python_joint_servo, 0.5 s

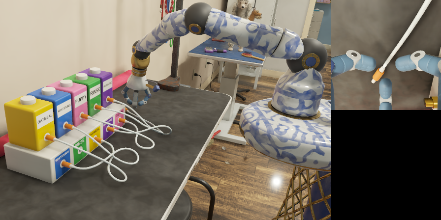R joints 12 71 -39 67 48 50 -86, 577 -333 47, 8 -9 -99, 88 48 3, 30, tips 0 -23 133, 20 11 133, -20 11 133. Torso joints 584. Base. Camera 529 910 582, -6 -91 -40, -100 4 7
arm.servo_j([0.204, 1.247, -0.687, 1.172, 0.829, 0.865, -1.495])
arm.gripper.move(0.030)
arm.move_thumb(0.000, -0.023, 0.133)
arm.move_index(0.020, 0.011, 0.133)
arm.move_middle(-0.020, 0.011, 0.133)
torso.move(0.584)
base.move(0.000, 0.000, 0.000)

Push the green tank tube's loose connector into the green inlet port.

arm.servo_j([0.233, 1.305, -0.683, 1.072, 0.822, 0.887, -1.467])
arm.move_thumb(0.000, -0.023, 0.132)
arm.move_index(0.020, 0.012, 0.133)
